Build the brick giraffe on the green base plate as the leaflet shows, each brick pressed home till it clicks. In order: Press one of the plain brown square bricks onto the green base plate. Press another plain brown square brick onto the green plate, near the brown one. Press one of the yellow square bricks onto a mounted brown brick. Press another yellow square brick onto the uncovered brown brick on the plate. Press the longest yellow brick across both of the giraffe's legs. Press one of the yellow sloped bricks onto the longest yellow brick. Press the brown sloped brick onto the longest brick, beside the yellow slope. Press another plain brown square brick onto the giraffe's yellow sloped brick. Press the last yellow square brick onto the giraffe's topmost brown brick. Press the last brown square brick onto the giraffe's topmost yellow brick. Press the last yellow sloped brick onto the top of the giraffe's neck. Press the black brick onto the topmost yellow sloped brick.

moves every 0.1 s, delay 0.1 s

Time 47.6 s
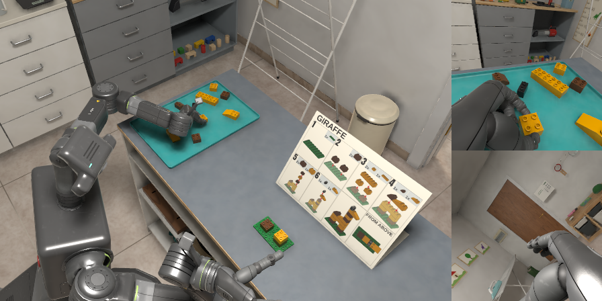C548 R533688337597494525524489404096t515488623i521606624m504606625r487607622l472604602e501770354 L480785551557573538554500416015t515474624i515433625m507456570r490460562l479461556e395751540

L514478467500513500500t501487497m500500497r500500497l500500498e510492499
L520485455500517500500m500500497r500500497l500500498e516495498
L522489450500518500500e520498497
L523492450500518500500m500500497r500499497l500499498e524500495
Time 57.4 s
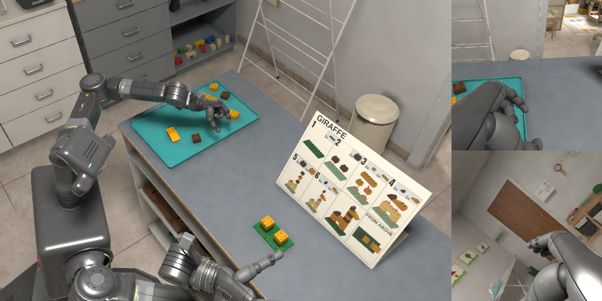C548 R533688337597494525524489404096t515488623i521606624m504606625r487607622l472604602e501770354 L500773533544582465438500422029t516483624i515423625m507456574r490460566l478460559e385742541

L480500554502495502500
L480500554502496502500
L480501554502496502500
L480502553501496501500
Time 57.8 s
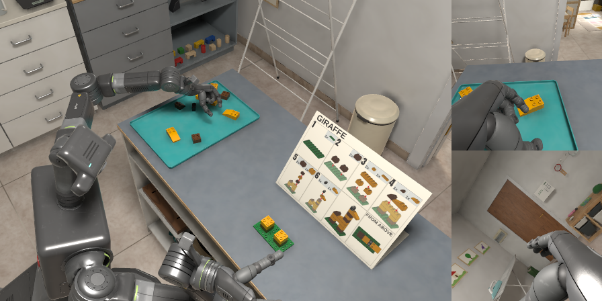C548 R533688337597494525524489404096t515488623i521606624m504606625r487607622l472604602e501770354 L492774556544584469443500418029t516483624i515423625m507456574r490460566l478460559e378743541

L480503553501495501500
L480504553502495502500
L481505551502495502500e500499500
L485508541502496502500e502498500
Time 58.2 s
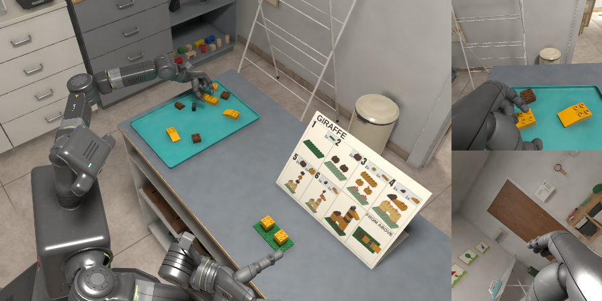C548 R533688337597494525524489404096t515488623i521606624m504606625r487607622l472604602e501770354 L483776578544586473448500415029t516483624i515423625m507456574r490460566l478460559e376743541

L489509529
L494506514501499501500
hold
hold
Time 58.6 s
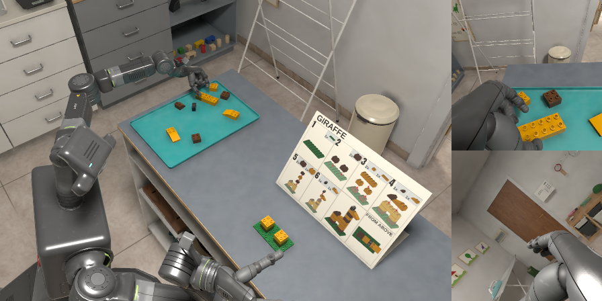C548 R533688337597494525524489404096t515488623i521606624m504606625r487607622l472604602e501770354 L481779586543587475450500414029t516483624i515423625m507456574r490460566l478460559e377743541

hold
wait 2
L500498498
L500498497
hold
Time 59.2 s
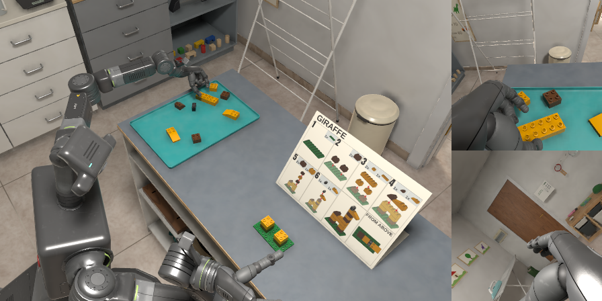C548 R533688337597494525524489404096t515488623i521606624m504606625r487607622l472604602e501770354 L481779586543587475450500414029t516483624i515423625m507456574r490460566l478460559e377743541

hold
hold
L504505498
L507512496
L507516496500499500500
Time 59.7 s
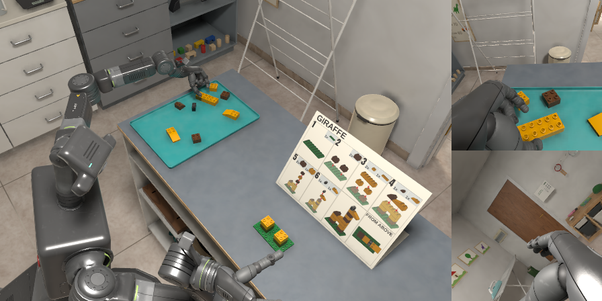C548 R533688337597494525524489404096t515488623i521606624m504606625r487607622l472604602e501770354 L482781585543587475450500414029t516483624i515423625m507456574r490460566l478460559e378743541

L504514497
L502511497500500499500
L500508498
L499504499
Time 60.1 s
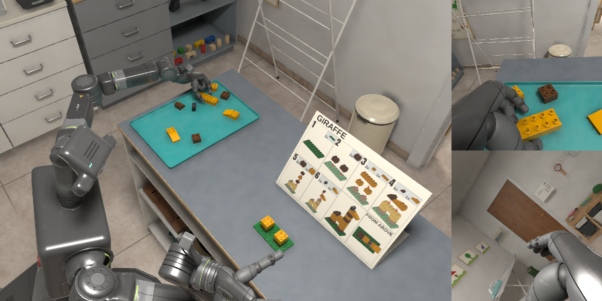C548 R533688337597494525524489404096t515488623i521606624m504606625r487607622l472604602e501770354 L484787584544586475450500413029t516483624i515423625m507456574r490460566l478460559e379745541

hold
hold
hold
Lt499495500i500505500
Lt499489500i500511500
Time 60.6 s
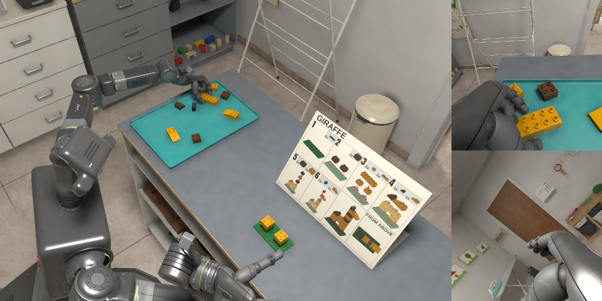C548 R533688337597494525524489404096t515488623i521606624m504606625r487607622l472604602e501770354 L484788585544586475450500413027t515482624i515424625m507456574r490460566l478460559e378745541

Lt500489500i501511500
Lt501498500i501503500
Lt501495499i501506498m500500498r500499498l501500499
Lt501489498i502511497m500500497r500500497l501500497
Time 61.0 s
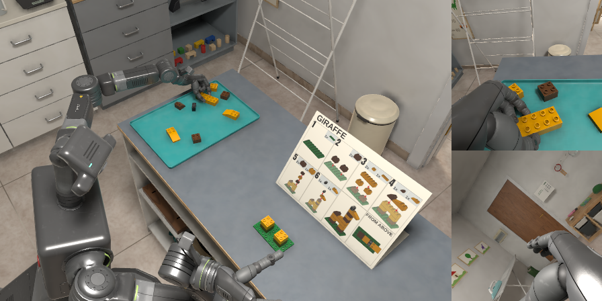C548 R533688337597494525524489404096t515488623i521606624m504606625r487607622l472604602e501770354 L484788585544586475450500413017t515476624i515432625m507456573r490460565l479460559e378745541

L500491497t500487497i501512497m500500497r500500497
L502480494t500486497i501512497m500500497r500500497l500500498
L506473482500501500500t501486497m500500497r500500497l500500498
L512476464500503500500i502513497m500500497r500500497l500500498
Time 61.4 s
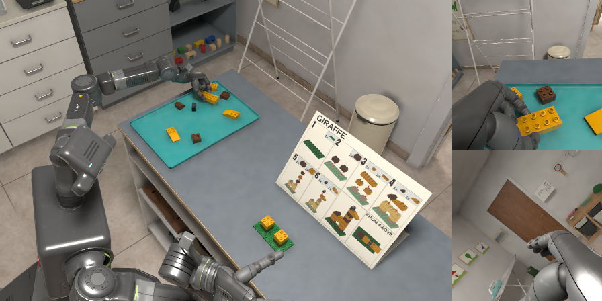C548 R533688337597494525524489404096t515488623i521606624m504606625r487607622l472604602e501770354 L485782582544586475450500413015t515474624i515433625m507456569r490460561l479460556e378744541

L516481451500504500500m500500497r500500497l501499498
L518486447500504500500
L519489446500504500500m500500497r500499498l500499498
L519491446500504500500e514496501
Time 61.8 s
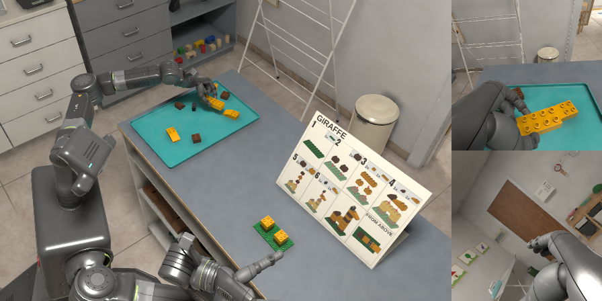C548 R533688337597494525524489404096t515488623i521606624m504606625r487607622l472604602e501770354 L492776561542586473445500416015t515474624i515432625m507456566r490460559l479459553e380743541

L519491444500504500500e516495500
L519492445500504500500t502487497m500499498r500499498l500499498e520497500
L519493445499505500500e521498500
L518496446499505501500e526499499
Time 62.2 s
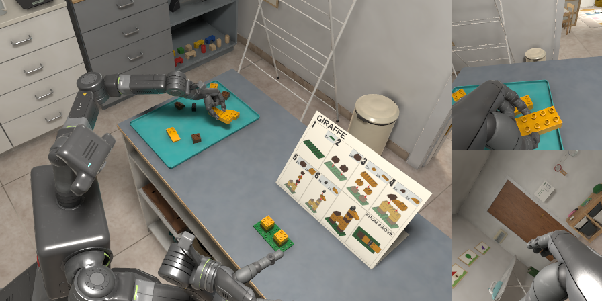C548 R533688337597494525524489404096t515488623i521606624m504606625r487607622l472604602e501770354 L500774539541586470441500420015t515474624i515432625m507455563r490459556l478458551e387742541

L520493445500504500500r499498499e528498498
L519494445500504500500e532498496
L518496445500504500500e533498495
L519495445500504500500e536497493
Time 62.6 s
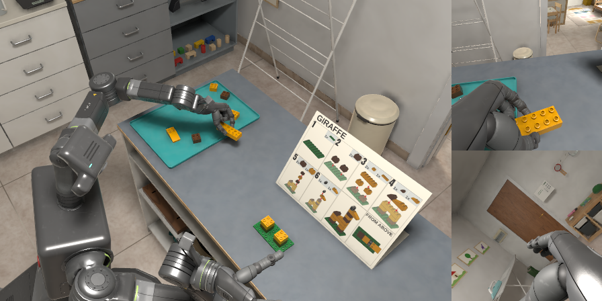C548 R533688337597494525524489404096t515488623i521606624m504606625r487607622l472604602e501770354 L508772516539586468436500423015t515474624i516432625m507455563r490457555l478458551e400741540

L519496446500504500500e537498491
L519496446500504500500e539498488
L519496444500504499500e541497485
L518497445500504500500e540497483
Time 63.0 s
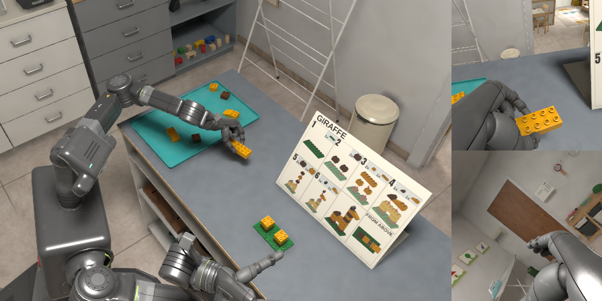C548 R533688337597494525524489404096t515488623i521606624m504606625r487607622l472604602e501770354 L516771494537587466432500427015t515474624i516432625m507455563r490457555l478458551e416739535

L518497446500504500500e542498479
L519497446500504500500e541497476
L519499446500504499500e540498474
L519498445500504499500e539497471
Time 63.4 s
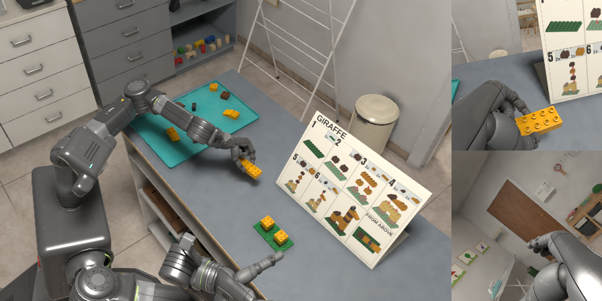C548 R534688337597494525524489404096t515488623i521606624m504606625r487607622l472604602e501770354 L525770471535586464428500431015t515474624i516432625m507455563r490457555l478458551e433738526

L518499447500503500500e538499468
L518498446500504500500e536498465
L518500445500504500500e534499463
L518502446500504500500e531500461
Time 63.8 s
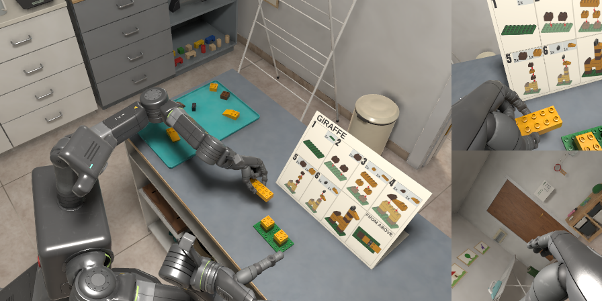C548 R534688337597494525524489404096t515488623i521606624m504606625r487607622l472604602e501770354 L533770448533587462424500435015t515474624i516433625m507455563r490457555l478458551e448737512

L518503448500504499500e528501460
L517504449499504499500e525502459
L514506457
L510507469500502500500
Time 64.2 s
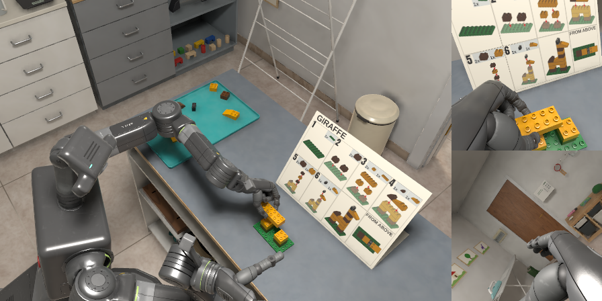C548 R534688337597494525524490404096t515488623i521606624m504606625r487607622l472604602e501770354 L540773428531586460421500439015t515474624i516433625m507455563r490457555l478458551e458738495

L505506483
L501502494500501499500
L499499500
hold
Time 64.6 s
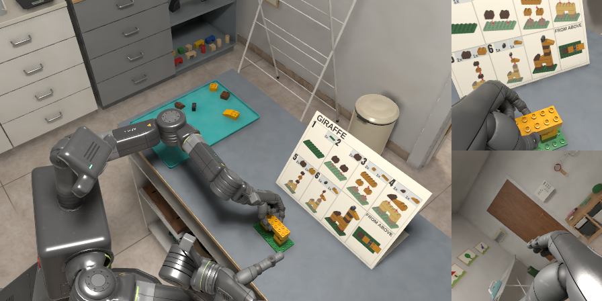C548 R534688337597494525524489404096t515488623i521606624m504606625r487607622l472604602e501770354 L542774423531587460420501440015t515474624i516433625m507455563r490457555l478458551e460739491

hold
L499499500
hold
L498500501499500501500
L498501503499501501500
L498502504499501501500
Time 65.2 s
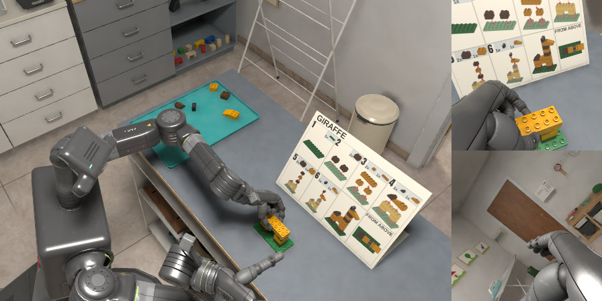C548 R534688337597494525524490404096t515488623i521606624m504606625r487607622l472604602e501770354 L542775423530586460420499440015t515474624i516433625m507455563r490457555l478458551e460740492

L499502502
L499502501
L499503500
L499503501
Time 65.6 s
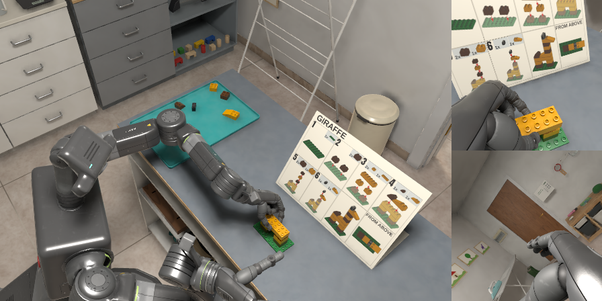C548 R534688337597494525524489404096t515488623i521606624m504606625r487607622l472604602e501770354 L542776424529586459420499441015t515474624i516433625m507455563r490457555l478458551e460741492

L499503501
L498502501
hold
L499502500
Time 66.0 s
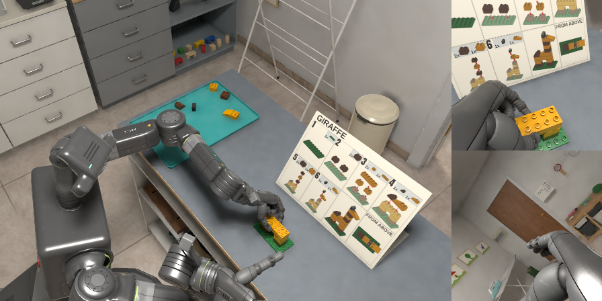C548 R533688337597494525524489404096t515488623i521606624m504606625r487607622l472604602e501770354 L542777424529586459420499441015t516474624i516433625m507455563r490457555l478458551e460741492

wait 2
L499503500t502478493i503521493m500500501r500500501l500500501
L499505500t503469488i505530488
L499508500t503468488
L498511501t503468487i506531487m500500499l501500500
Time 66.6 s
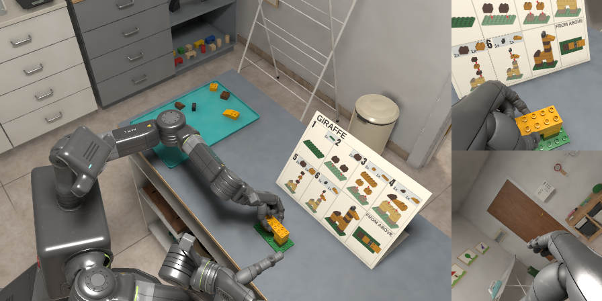C548 R533688337597494525524489404096t515488623i521606624m504606625r487607622l472604602e501770354 L542777424529586459419499441014t516473624i515433625m507455564r490457556l478458552e460742492

L498514501r500500499
L499516501
hold
hold
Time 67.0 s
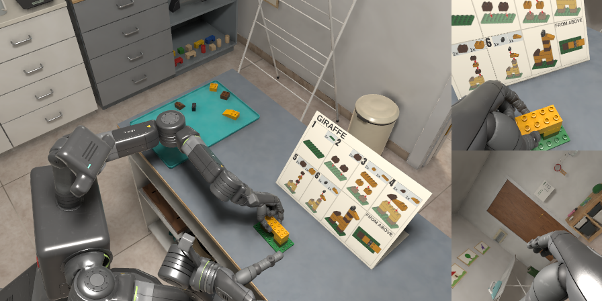C548 R533688337597494525524489404096t515488623i521606624m504606625r487607622l472604602e501770354 L542779424530586458419500441014t517473624i515433625m507455563r490457556l478458551e459743493

L499509500
L499506500e501498498
hold
hold
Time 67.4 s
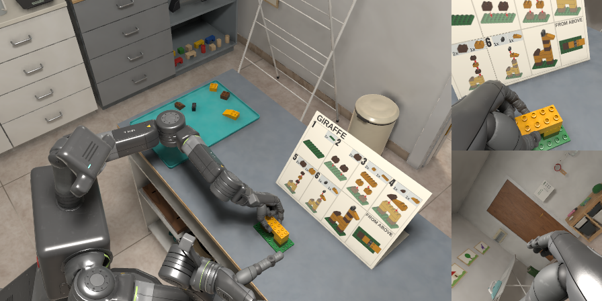C548 R534688337597494525524490404096t515488623i521606624m504606625r487607622l472604602e501770354 L542779424530586459419499441014t517473624i515433625m507455563r490457556l478458551e460742493

hold
L499503500t501483495i503517495
L499500500t500501500i500501500
L499499500i500499500
Lt500501500i500498500
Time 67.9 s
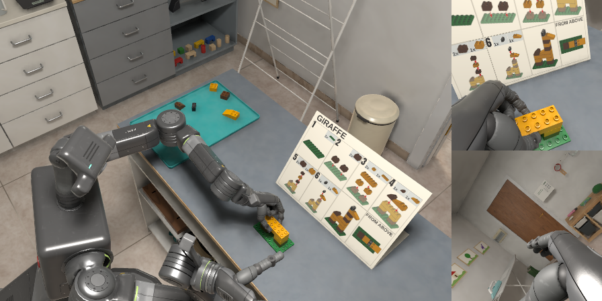C548 R534688337597494525524490404096t515488623i521606624m504606625r487607622l472604602e501770354 L542779424529586459419499441017t517476624i515432625m507455563r490457556l478458551e460741492

Lt500501500i500498500
Lt500502500i500498500
Lt500508500i500492500m500501504r500500503l500502502
Lt499507500m500501506r500501504l500501503
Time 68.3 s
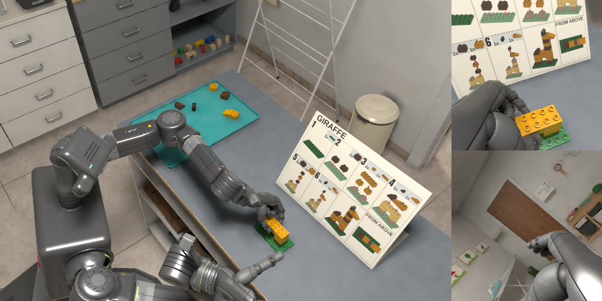C548 R534688337597494525524489404096t515488623i521606624m504606625r487607622l472604602e501769354 L542779424529586459420499441022t517479624i515428625m507456563r490457557l478458552e460741492

Li500496500m499500507r500503505l501502505
Lt499502500i500499500m499500506r500502505l500501503
Lm500500505r500500504
L498499502m500500504r500499503l500500502
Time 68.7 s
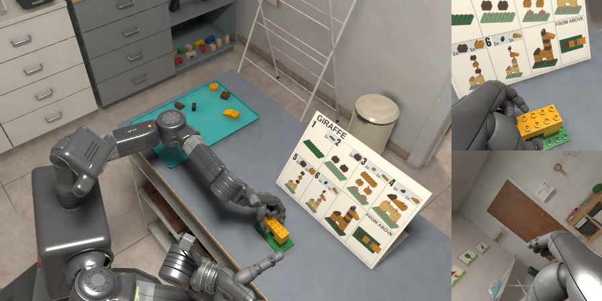C548 R534688337597494525524489404096t515488623i521606624m504606625r487607622l472604602e501770354 L542779424529586459420499441029t516484624i515423625m506456572r490460563l478460556e460741492

L498499503m500500502r500500502
Lr500500502
Ll501500502
Lr500500501
hold
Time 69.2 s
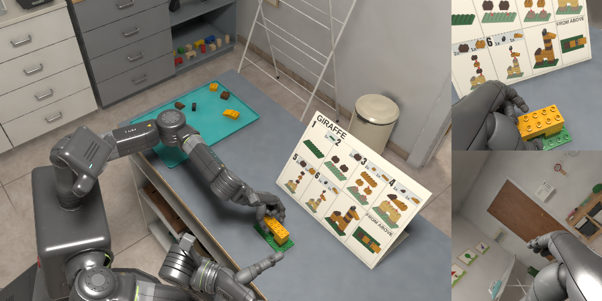C548 R534688337597494525524489404096t515488623i521606624m504606625r487607622l472604602e501770354 L541779424529586459420499441029t516484624i515423625m506456574r490459566l479460559e459741493

L498492501
L498479502l500501500
L495472513499499499500
L491474532499497499500e487488525
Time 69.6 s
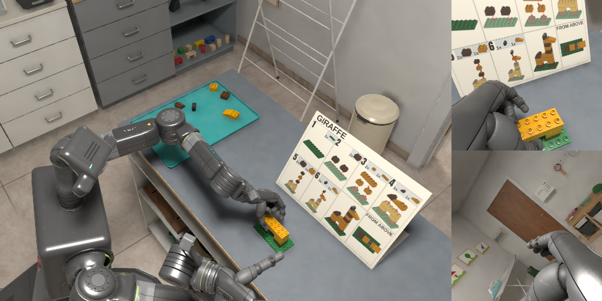C548 R534688337597494525524490404096t515488623i521606624m504606625r487607622l472604602e501770354 L541772426530586459420499440029t516484624i515423625m506456574r490459566l479461559e459739494

L487482548498496499500e480492536
L485487554498496498500e475497540
L484492554498496498500e472502540
L484495555498496498500e469504539
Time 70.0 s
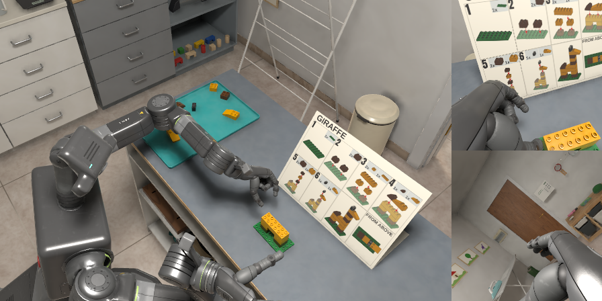C548 R534688337597494525524489404096t515488623i521606624m504606625r487607622l472604602e501770354 L536767447534584458424499436029t516484624i515423625m506456574r490459566l479461559e449737510

L485496556498496499500e467505536
L484497556498496499500e466505533
L484499556498496498500e464505531
L485500555498496498500
